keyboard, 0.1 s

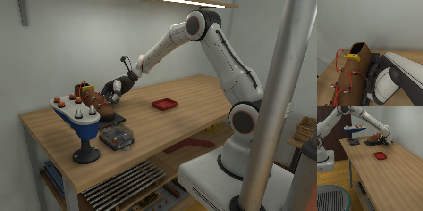R -256 414 1005, -35 68 -64, -71 26 66, 4, tips 24 48 155, 26 85 157, 9 62 106, -14 57 94, -30 55 85. Base. Camera 445, 2 37 93, 100 -4 0

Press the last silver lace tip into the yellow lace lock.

-
